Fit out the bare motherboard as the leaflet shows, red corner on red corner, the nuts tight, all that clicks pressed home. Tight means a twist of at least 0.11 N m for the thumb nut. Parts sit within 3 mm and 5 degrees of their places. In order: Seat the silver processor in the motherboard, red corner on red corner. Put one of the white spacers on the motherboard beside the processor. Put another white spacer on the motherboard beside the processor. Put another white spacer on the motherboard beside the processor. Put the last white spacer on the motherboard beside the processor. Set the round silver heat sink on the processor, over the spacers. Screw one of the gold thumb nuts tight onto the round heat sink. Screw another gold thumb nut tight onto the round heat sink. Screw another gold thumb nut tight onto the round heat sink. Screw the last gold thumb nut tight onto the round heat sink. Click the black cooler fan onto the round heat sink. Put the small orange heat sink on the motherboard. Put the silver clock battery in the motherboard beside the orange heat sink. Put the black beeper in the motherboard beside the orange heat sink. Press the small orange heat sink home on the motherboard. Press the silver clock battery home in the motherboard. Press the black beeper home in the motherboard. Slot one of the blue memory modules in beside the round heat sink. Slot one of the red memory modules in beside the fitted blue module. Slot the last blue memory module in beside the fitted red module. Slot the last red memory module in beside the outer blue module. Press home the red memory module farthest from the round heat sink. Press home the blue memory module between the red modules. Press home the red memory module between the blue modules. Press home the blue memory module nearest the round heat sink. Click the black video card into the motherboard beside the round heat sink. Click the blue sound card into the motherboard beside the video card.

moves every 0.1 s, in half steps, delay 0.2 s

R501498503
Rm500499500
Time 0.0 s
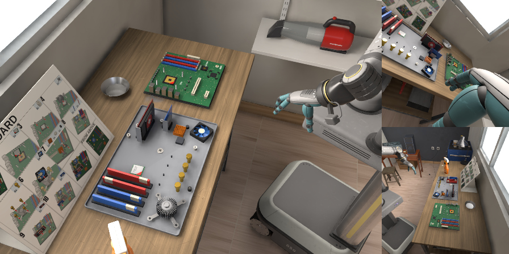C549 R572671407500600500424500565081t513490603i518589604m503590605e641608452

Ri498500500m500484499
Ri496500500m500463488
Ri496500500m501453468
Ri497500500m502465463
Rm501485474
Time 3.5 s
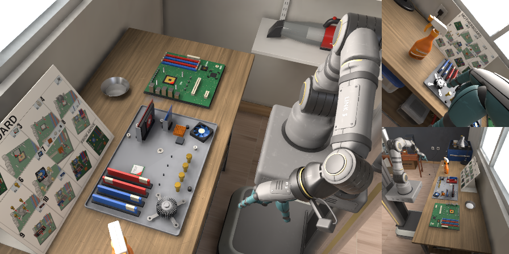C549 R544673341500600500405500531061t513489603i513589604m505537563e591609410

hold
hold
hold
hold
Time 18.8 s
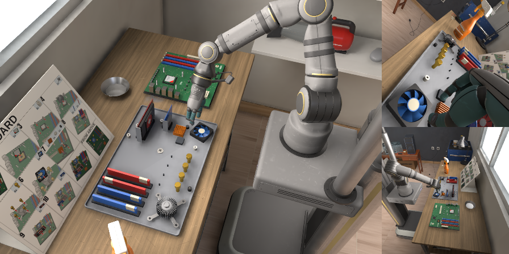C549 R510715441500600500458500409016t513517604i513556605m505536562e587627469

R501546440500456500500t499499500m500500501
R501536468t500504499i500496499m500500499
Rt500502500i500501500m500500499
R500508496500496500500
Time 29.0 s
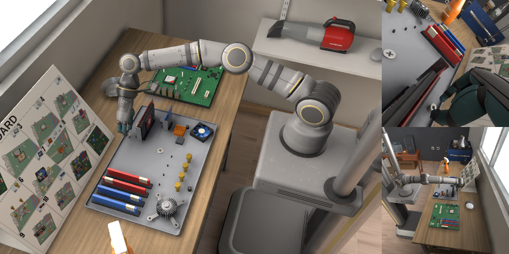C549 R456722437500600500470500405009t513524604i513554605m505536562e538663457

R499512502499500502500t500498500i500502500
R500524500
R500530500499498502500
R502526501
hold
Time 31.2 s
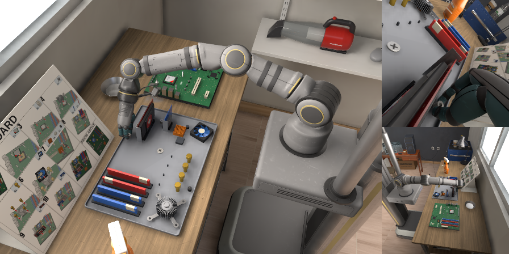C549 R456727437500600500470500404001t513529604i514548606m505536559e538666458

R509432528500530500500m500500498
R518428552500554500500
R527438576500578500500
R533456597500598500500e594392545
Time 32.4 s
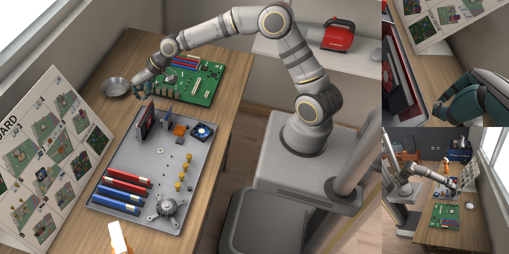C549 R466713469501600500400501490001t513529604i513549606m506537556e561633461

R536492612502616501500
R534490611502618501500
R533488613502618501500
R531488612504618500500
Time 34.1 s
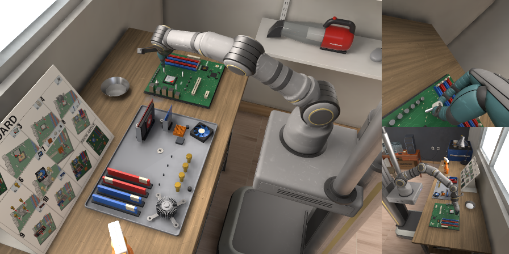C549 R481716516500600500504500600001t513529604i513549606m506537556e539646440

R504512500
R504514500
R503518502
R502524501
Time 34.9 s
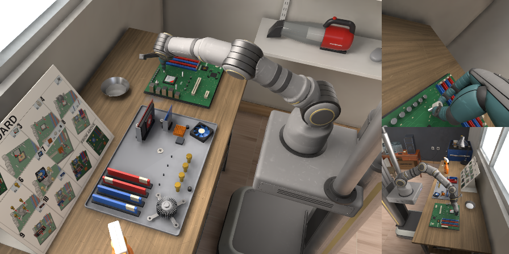C549 R482720516498600506504494600001t513529605i513548606m506537556e538648437

hold
hold
hold
Rt500505499i501494498
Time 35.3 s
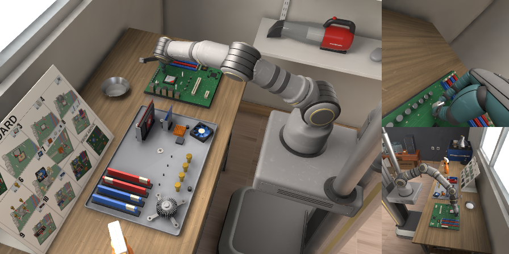C549 R482724516498600506504494600001t513529605i513548606m506537556e537649437

Rt500502500i500498500
Rt500499500i500501500
Rt500499500i500502500
Rt500498500i500502500
Rt500498500i499503500
Rt500495500i499504500
hold
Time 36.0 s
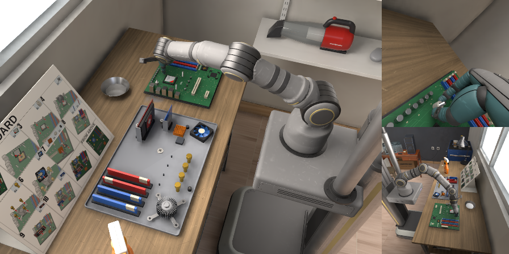C549 R482724516498600506504494600004t513527605i513550606m506537556e537649437

Rt501495500
hold
hold
hold
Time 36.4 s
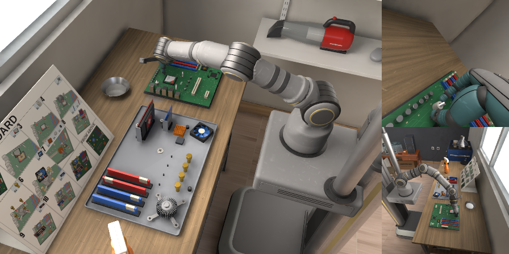C549 R482724516498600506504494600009t513523605i513554606m506537556e537649437

R500498500t500498500
R502484501
R501466498t500499500
R499442495t500502500i500501500m500500502
R494428483t499503500m500500504
R485420447498506499500m500500504
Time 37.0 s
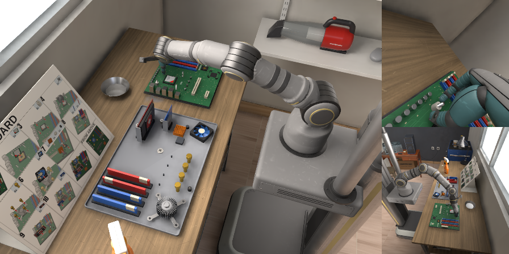C549 R482723516498600506504494600012t513521605i513554606m506537556e537649437

R473420405497510501500i500500499m500500504
R461434365496516500500t500501500m500500502
R456452343496518500500m500500502
R451474331497520498500
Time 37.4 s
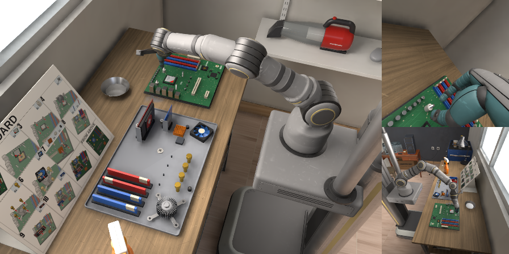C549 R480712510498600506506495600009t512524604i513555606m506536560e540644433

R451488329495520497500
R452500330495520497500
R454510335494520499500
R458524347496518500500
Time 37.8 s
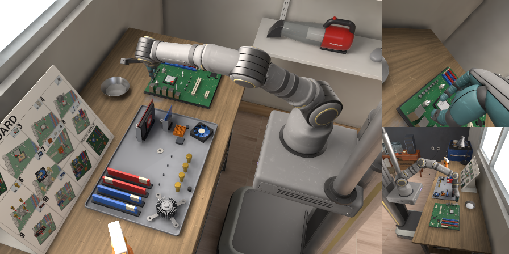C549 R474706489498600504514496599009t513524604i513555605m506536562e540643423

R461538358496516500500
R468556381496514500500
R474572403496510500500
R482576436
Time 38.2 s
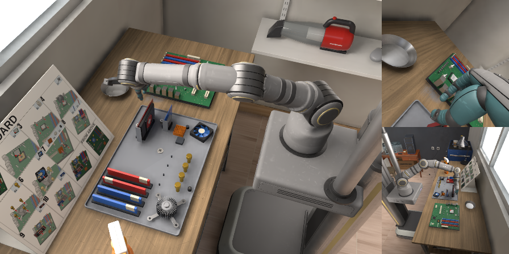C549 R467707464499600502524498597009t513524604i513555605m506536562e538650416

R490570462498504499500
R496548484
hold
hold
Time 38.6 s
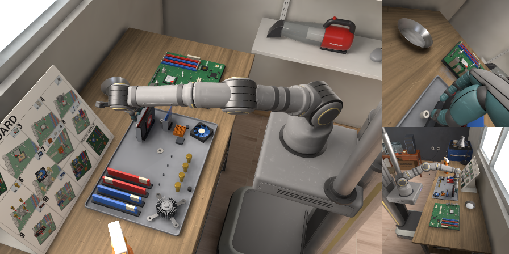C549 R463718450500600500529500596009t513524604i513555605m506536562e535659414

hold
hold
hold
R501512503t500498500i500501500
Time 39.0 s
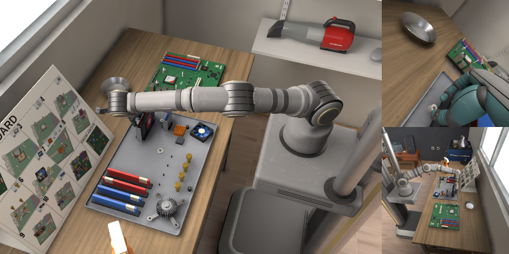C549 R463722448500600500530500595009t513524604i513555605m506536562e534661414

R501524503499502502500
R501530503
R501526503
hold
hold
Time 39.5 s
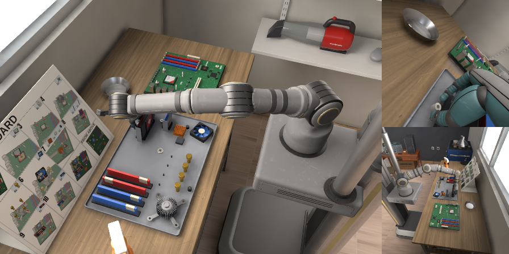C549 R462726448500600500531500595011t512522605i513555605m506536562e534662414

R499502502
hold
hold
hold
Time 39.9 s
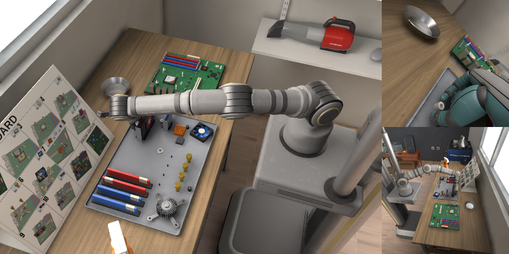C549 R462727448499600500531500595011t512522605i513555605m506536562e534663414

Rt500503500i500499500
Rt500506500i500496500
hold
Rt500505500i500496500
Rt500505500i500496500
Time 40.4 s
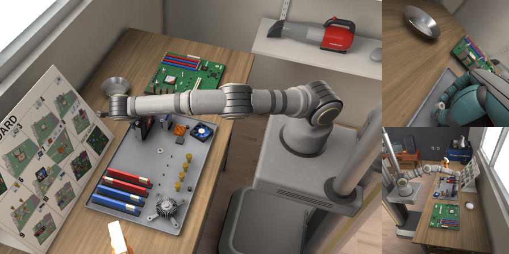C549 R462727448499600500531500595006t512526605i513553605m506536562e533663414

Rt500505500i500496500
Rt500501500i500499500
Rt501504498i501496498m500500499
Rt501505498i501495498m500500497
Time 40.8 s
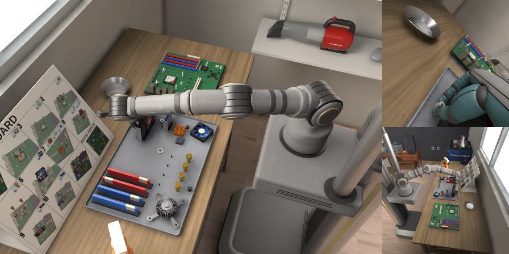C549 R462727448499600500531500595001t512530605i513551606m506536562e533663414

Rt501507498i501494498
R502496501m500500497
R502482501m500500497
R502462501
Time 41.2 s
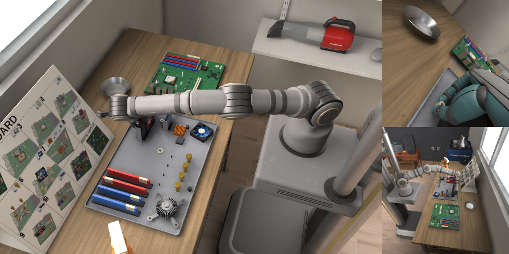C549 R462727448499600500531500595000t513530604i513550605m506536560e533663414

R501424503
R505390508500502500500m500501498
R521372531500514500500
R541372560500530500500
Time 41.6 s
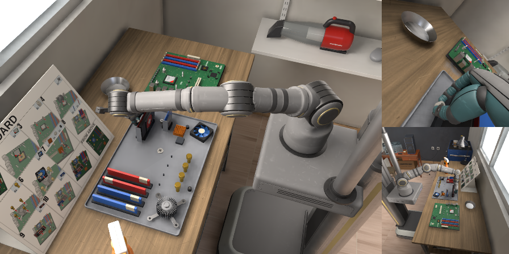C549 R462721448499600500531500595000t513530604i513550605m506537557e534661414

R567406598500548500500
R588444627500562500500
R602476645498572499500
R608492651498576499500
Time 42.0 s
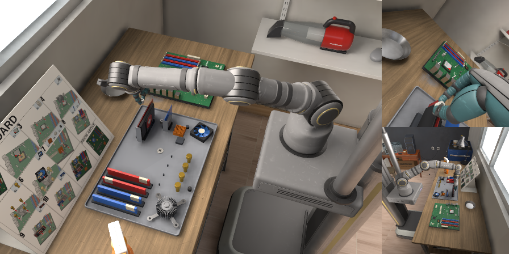C549 R468703457499600500545500589001t513530604i513550605m506538556e536653417

R606504650500576500500
R600516641501572498500
R581544614501558498500
R559570581501542498500
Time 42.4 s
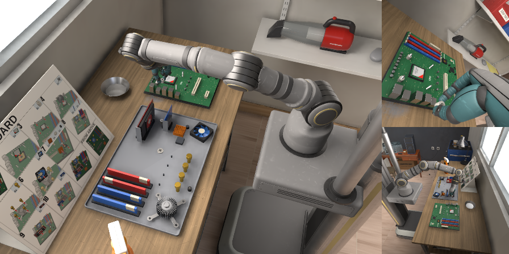C549 R484702479499600500575501566001t513530604i513550605m506538556e537648426

R534582548500524500500
R518576525
R508552510
R504528505
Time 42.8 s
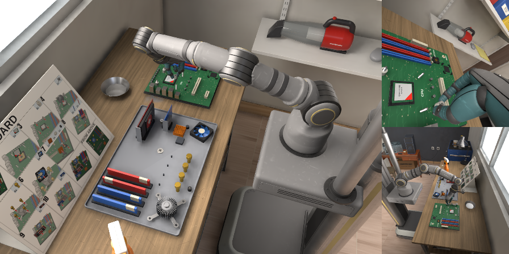C549 R493711492500600500588500547001t513530604i513550605m506538556e536651434

hold
hold
hold
R500500500
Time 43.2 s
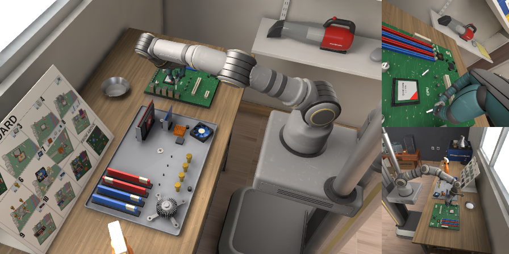C549 R493716493499600500589501546001t513530604i513550605m506538556e535654435

hold
R498504499499500497500
R499506497500500496500
R499510497
R500512500499500497500
R500518500
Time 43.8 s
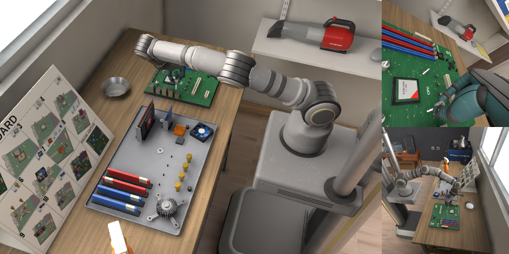C549 R493717493501600500589499546001t513530604i513550605m506538556e535654435

R500524500
R500530500
R500530500
R502526501
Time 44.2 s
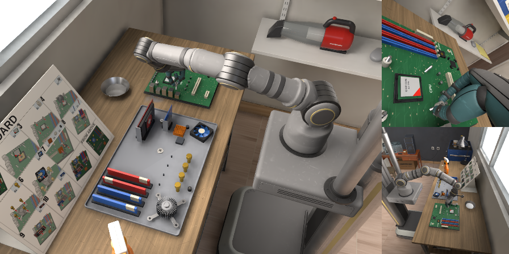C549 R493720492502600500589499546001t513530604i513550605m506538556e534656435

R502520501
hold
hold
hold
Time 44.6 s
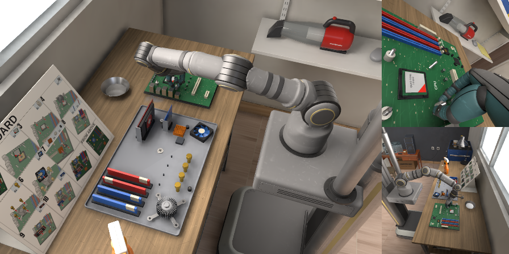C549 R493724492502600500589499546001t513531604i513550605m506538556e534658435

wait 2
Rt500504499i501496499
Rt500501500i500499500
Rt500499500i500501500
Rt500499500i500501500
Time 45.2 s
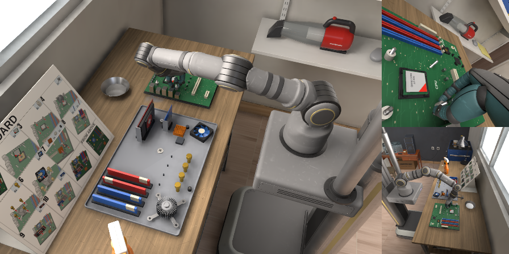C549 R493724492502600500589499546001t513531604i513550605m506538556e533658435

Rt500498500i500502500
Rt500497500i500502500
Rt500496500i500502500
Ri500501500
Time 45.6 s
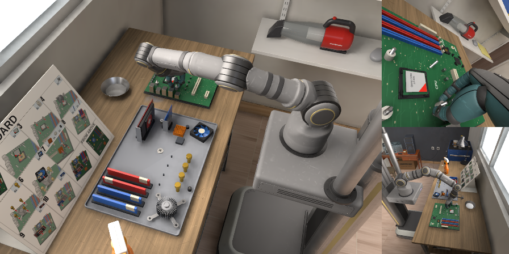C549 R493724492501600500589499546003t513530604i513552605m506538556e533658435

Rt500497500i500499500
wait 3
R499496502
R499482502
R500462500500498500500t500499500m500500501
R499444497500488500500i499501500m500500502
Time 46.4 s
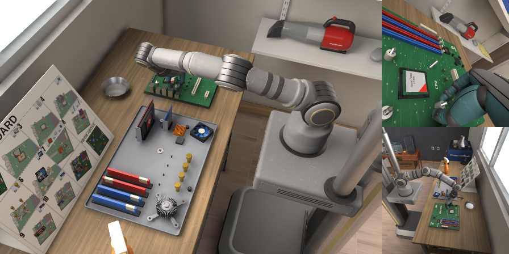C549 R493724492502600500589499546007t513526604i513553605m506537556e533658435

R497434493500474500500
R493436489500446500500m500500502
R490444482500418500500
R487454476500396500500m499500502
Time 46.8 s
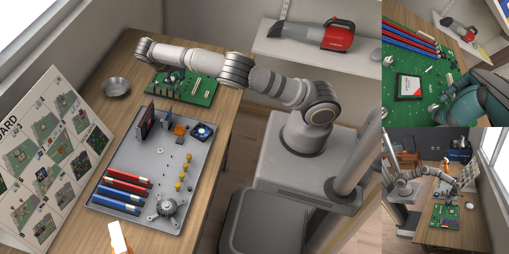C549 R493718492501600500586499550008t513525604i513553605m506537557e535654434

R486462473500386500500e565408429
R484468472500380500500m500500502
R484472472500380500500m500500502
R484472472500378500500
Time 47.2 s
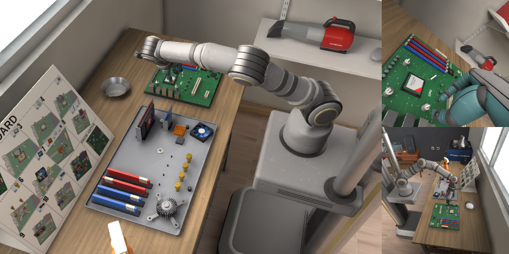C549 R491710489501600500555499584008t513525604i513554605m505537559e542641424

R482472471500378500500m500500502
R482472471500378500500
R482472471499378502500
R482472471499380502500
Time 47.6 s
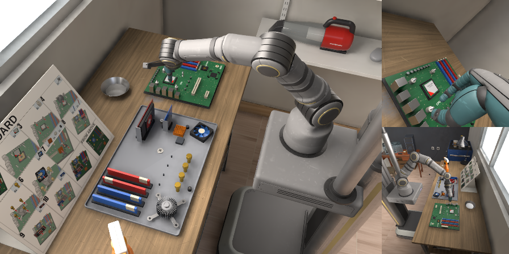C549 R489706485501600500495500600008t513525604i513554605m505537561e554629420

R482472471499380502500
R483470474501382503500
R484468476501382503500
R483464478501382503500
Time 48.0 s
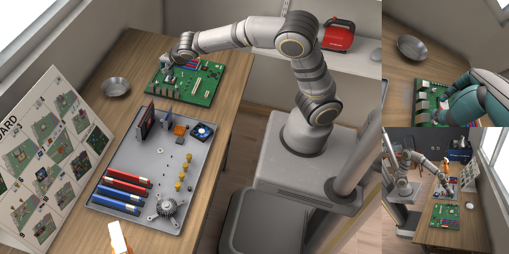C549 R486703481501600500443501582008t513525604i513554605m505537562e566620429

R481464477501380503500
R479464476498378503500
R479466473498376503500
R477466472496376502500
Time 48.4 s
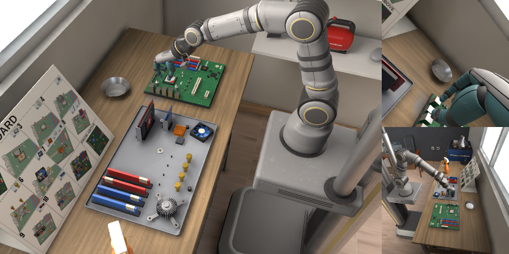C549 R484698476502600501404501527008t513525604i513554605m505537562e573618440

R480466472496376502500
R480468472496378502500
R483470474496378502500
R484478476497384501500
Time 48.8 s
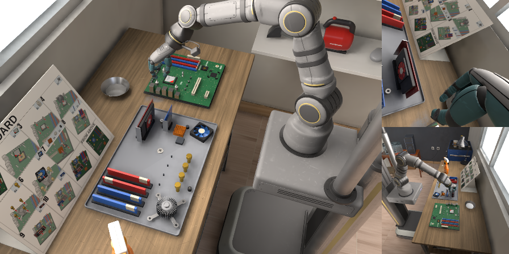C549 R481693472501600502406501465008t513525604i513554605m505537562e570621450

R487488478498394499500
R490504482498414499500
R494518487498438499500
R497520493498464499500
